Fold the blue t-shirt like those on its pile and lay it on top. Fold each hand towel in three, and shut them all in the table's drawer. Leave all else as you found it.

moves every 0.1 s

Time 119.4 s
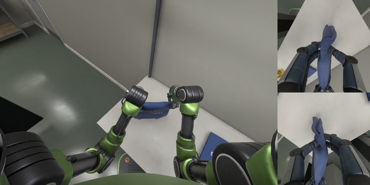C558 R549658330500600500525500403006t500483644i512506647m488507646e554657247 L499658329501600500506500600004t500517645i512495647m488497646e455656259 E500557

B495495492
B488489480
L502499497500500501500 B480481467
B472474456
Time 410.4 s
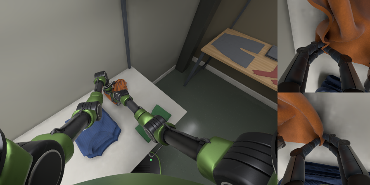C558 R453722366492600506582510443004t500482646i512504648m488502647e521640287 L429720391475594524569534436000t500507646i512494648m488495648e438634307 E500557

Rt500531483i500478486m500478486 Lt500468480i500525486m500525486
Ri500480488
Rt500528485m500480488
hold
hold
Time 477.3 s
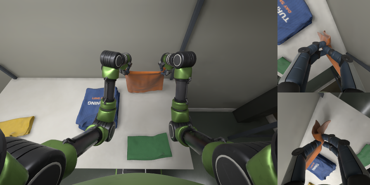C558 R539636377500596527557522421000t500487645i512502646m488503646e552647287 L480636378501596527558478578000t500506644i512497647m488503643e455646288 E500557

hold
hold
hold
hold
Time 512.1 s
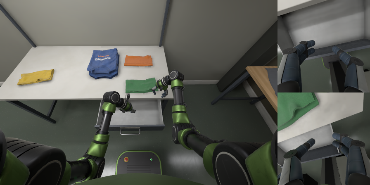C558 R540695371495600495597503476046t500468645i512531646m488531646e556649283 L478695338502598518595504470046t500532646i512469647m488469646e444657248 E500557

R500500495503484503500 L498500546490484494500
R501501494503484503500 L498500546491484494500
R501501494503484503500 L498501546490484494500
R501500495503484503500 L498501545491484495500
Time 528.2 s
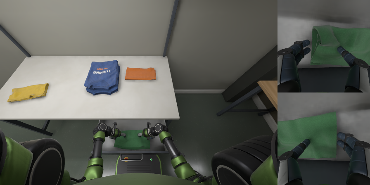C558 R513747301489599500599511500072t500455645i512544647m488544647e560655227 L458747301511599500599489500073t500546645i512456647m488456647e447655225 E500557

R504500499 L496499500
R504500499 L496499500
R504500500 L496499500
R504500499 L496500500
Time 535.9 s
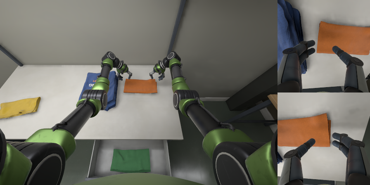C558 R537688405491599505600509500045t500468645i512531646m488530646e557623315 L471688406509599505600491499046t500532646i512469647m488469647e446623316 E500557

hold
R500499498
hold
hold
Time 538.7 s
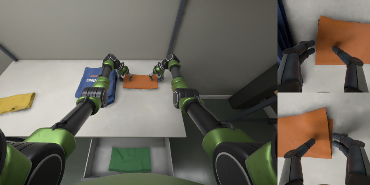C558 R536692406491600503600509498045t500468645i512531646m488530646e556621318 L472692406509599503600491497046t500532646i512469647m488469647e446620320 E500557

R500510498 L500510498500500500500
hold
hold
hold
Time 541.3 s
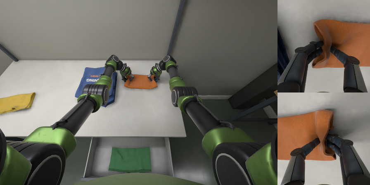C558 R531695407491599504600509498011t500482646i512510648m488511648e554620320 L477695407510599504599490497014t500523646i512492648m488491648e449617322 E500557

R498503497t500507498i500493497m500492497 Li500508499m500508499
Rt500519492i500485492m500484492 Li500504498m500503498
Rt500528486i500478488m500476488 L501502497t500487496i500512495m500511495
Rt500530484i500477487m500475487 Lt500476490i500519490m500519490
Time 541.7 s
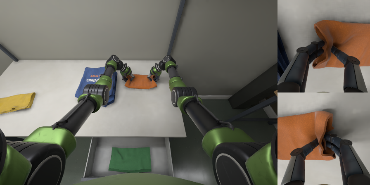C558 R531695407491599504600509498006t500484645i512507647m488508647e554620320 L477695407510599504599490497011t500523645i512494648m488495647e449617322 E500557

Lt500469485i500524486m500524487
Rt500528485 Lt500472486
Lt500473487m500521488
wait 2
R500500497 L500499497
R500493497e500489502 L500493497e500489502
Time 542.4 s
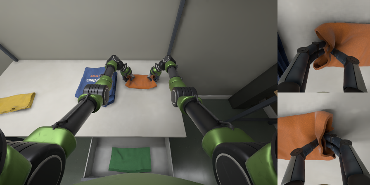C558 R531695407491599504600509498005t500485645i512506646m488507647e554620320 L478695407510599504599490497005t500519644i512497646m488497646e449617322 E500557

R500484497e500480502 L500484497e500480502
R500474498e500473502 L500473497e500473502
R499467497e500472501 L500466496e500473500
R499466497e500471501 L499466496e500471501
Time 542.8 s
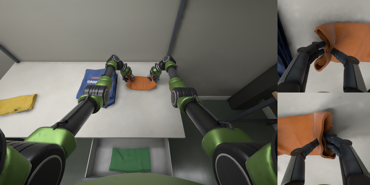C558 R531694406491600504600509498005t500485645i512506646m488507647e554621318 L478694406509600503600491497004t500519644i512497646m488498646e449619320 E500557

R500469497e500469503 L499469497e500468503
R500474498e500466505 L499474498e500465506
R500481499e500467507 L500481499e500465508
hold
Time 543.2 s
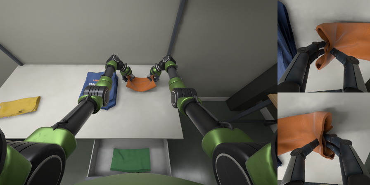C558 R531695406491600504600509498005t500485645i512506646m488507647e554621319 L477695406509600503600491497004t500519644i512497646m488498646e449618321 E500557

hold
hold
hold
hold
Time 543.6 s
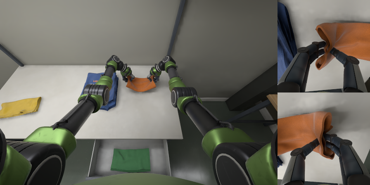C558 R531695406491600504600509498005t500485645i512506646m488507647e554620319 L478696406509600503600491497004t500519644i512497646m488498646e449618321 E500557

hold
hold
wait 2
B499500500
B491501500
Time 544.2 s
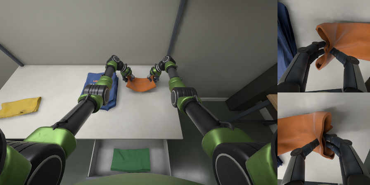C558 R531696406491600504600509498005t500485645i512506646m488507647e554620319 L478696406509600503600491497004t500519644i512497646m488498646e449618321 E500557

B477502500
B462503499
L499494491 B451504499
B444504500
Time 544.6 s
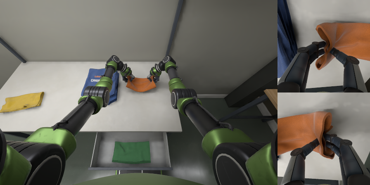C558 R531696404491600503600509498005t500485645i512506646m488507647e554621315 L477696405509600503600491497004t500519644i512497646m488498646e449619318 E500557

B445504500
B452504499
B465503499
B480501500
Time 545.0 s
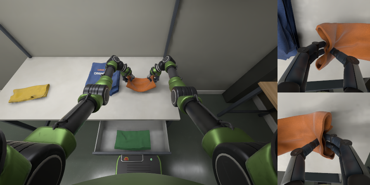C557 R531695407491600504600509498005t500485645i512506646m488507647e554620323 L478695408509599504600491497004t500519644i512497646m488498646e449618325 E500557

hold
hold
hold
hold
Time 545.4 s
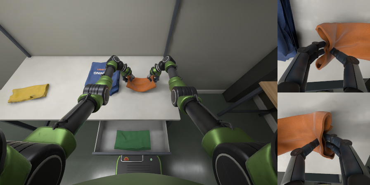C558 R531696405491600503600509498005t500485645i512506646m488507647e554619318 L477696406509600503600491497004t500519644i512497646m488497646e449617320 E500557

hold
hold
hold
hold
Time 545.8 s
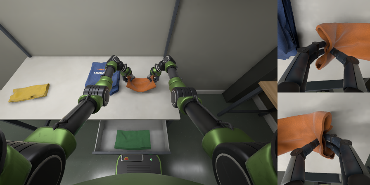C558 R531695406491600504600509498005t500485645i512506646m488507647e554620319 L478695406509600504600491497004t500519644i512497646m488497646e449618321 E500557

hold
hold
hold
hold
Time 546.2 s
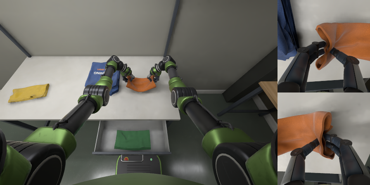C558 R531695406491600504600509498005t500485645i512506646m488507647e554620319 L477696406509600503600491497004t500519644i512497646m488497646e449618321 E500557

R500495493 L499495493
R500492489 L499492488
R500490481499499501500 L498489481499499500500
R499488474 L497487473498499499500
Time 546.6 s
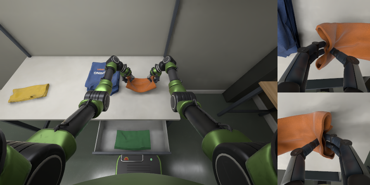C558 R531693402491600503600509499005t500485645i512506646m488507647e554625315 L477693402509600503600491498004t500519644i512497646m488497646e449624316 E500557

R498487464498499501500 L495486464
R496487457 L494487457498499499500
R495488452498499501500 L493488452
R495490451 L493490451498499500500
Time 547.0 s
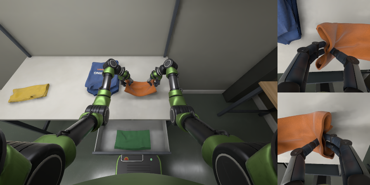C558 R529689388490599502599510499005t500485645i512506646m488507647e554637302 L475689389510599502599490499004t500519644i512497646m488497646e447637303 E500557

R495492451 L493492451
R494494451 L494494451
R494495451499499500500 L494495451
R493496450 L494496450499500499500
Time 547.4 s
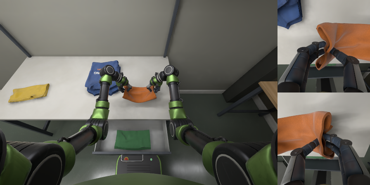C558 R527687372490599501599510500005t500485645i512506646m488507647e553647288 L473687373510599501600490499004t500519644i512497646m488497646e446647288 E500557

R493496450 L493497450
R493497450 L493497451
R493497451 L493497451499500500500
R493498451 L493497451
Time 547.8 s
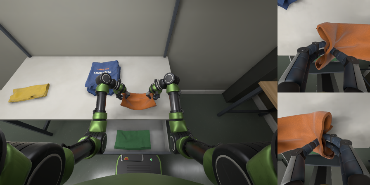C558 R525686356490599501599510500005t500485645i512506646m488507647e553653273 L470686356511599501599489499004t500519644i512497646m488497646e445653274 E500557

R493498451 L493498450
R493498451 L493498451
R493498451 L492498451
R493498450 L492498451
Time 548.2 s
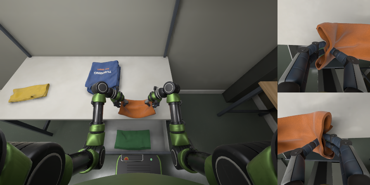C558 R522686340490599501599510500005t500485645i512506646m488507647e553656259 L468686340511599500599489500004t500519644i512497646m488497646e444656259 E500557

R492498450 L492498451
R492498451 L493498451
R492499451 L493499451
R493501451 L493501451
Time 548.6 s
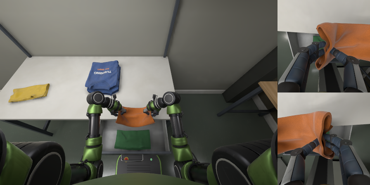C558 R520685324490599501599510500005t500485645i512506646m488507647e555657243 L465685324511599500599489500004t500519644i512497646m488497646e444657243 E500557

R493506452 L492506452
R493512454 L493512453
R493520457 L493520457
R493527461 L493527461
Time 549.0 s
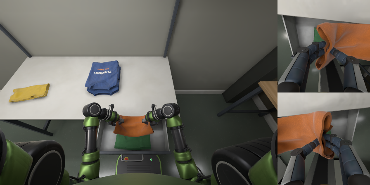C558 R517690309490599501599510500005t500485645i512506646m488507647e558656228 L463690309511599500599489499004t500519644i512497646m488497646e445655227 E500557

R494533466 L494533466
R495538472 L495538471
R497543480 L496543480
R498546489 L497546489
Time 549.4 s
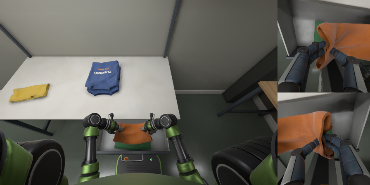C557 R515703300490599500599510500005t500485645i512506646m488507647e562653218 L461703300511599500599489499004t500519644i512497646m488497646e447652216 E500557

R498548495 L497548495
R498548499 L498548498
R499549500 L499548499
R499548500 L499548500
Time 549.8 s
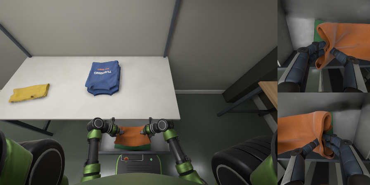C558 R515720299490599500599510500005t500485645i512506646m488507647e563653217 L460720299511599500599489499004t500519644i512497646m488497646e448652215 E500557

R500548500500500501500 L499548501
R500547500 L500547501
R501543499 L500543499
R500536497 L500536496
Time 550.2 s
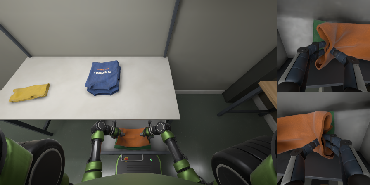C558 R515736299489599500599511500005t500485645i512506646m488507647e561654221 L460736299511599500599489499004t500519644i512497646m488497646e447653219 E500557

R500527494 L500527494
R500519493 L500519493
R500511495 L500511495
L500505497
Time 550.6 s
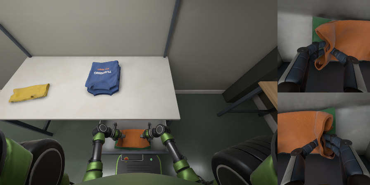C558 R515742298489599500599511500005t500485645i512506646m488507647e561654222 L460742298510599500599490499004t500519644i512497646m488497646e447653220 E500557

hold
R500500499
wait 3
R500500500t500523488i500483491m500482490 L500500499t500478490i500516491m500515491
R500501500t500504497i500504499m500503498 L500501500t500496498i500494499m500493499
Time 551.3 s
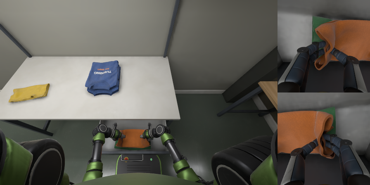C558 R515742297489599500599511500005t500485645i512506646m488507647e561654222 L460742298510599500599490499005t500519644i512497646m488497646e448653220 E500557

R500502500t500479501i500528501m500528500 L500502500t500518502i500473502m500469502
Rt500470501i500535500m500534500 L500502500t500526502i500467501m500465501
Rt500470501i500533500m500531500 Lt500527501i500469500m500470500
Rt500485500i500517499m500517499 Lt500514500i500479499m500481499
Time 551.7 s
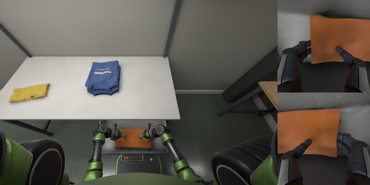C558 R515743298489599500599511500068t500456646i512541647m488541647e561654222 L460743298511599500599489500065t500544646i512463648m488462647e447654220 E500557

Rt500496500m500506500 Lt500504500i500490499m500491499
Ri500501500
R501500500 L499500500
R502500500 L497500500
R504500499 L496500500
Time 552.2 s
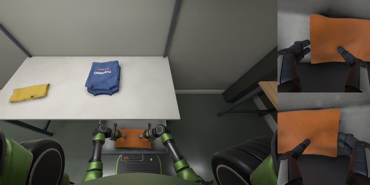C558 R515743298489599500599511500072t500455646i512544647m488544647e561654222 L460743298511599500599489500072t500545646i512456647m488456647e448654220 E500557

R504500499 L496500499
R504500499 L497499499
R504500500500500499500 L497499499
R504500500 L496500500
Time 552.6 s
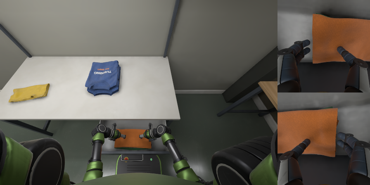C558 R516743297489599500599511500072t500455646i512544647m488544647e561654222 L458743298511599500599489499072t500545646i512456647m488456647e448654220 E500557

R504500500 L496500500
R504500500 L496500500
R504500499 L496500499
R504499499 L496500499
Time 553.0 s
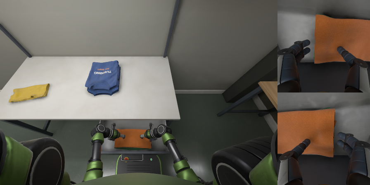C558 R518743298490599500599510500072t500455646i512544647m488544647e560654221 L457743298511599500599489500072t500545646i512456647m488456647e449654221 E500557

R504499499 L496500499
R504499500 L496499500
R504500500 L496499500
R504500500 L496500500
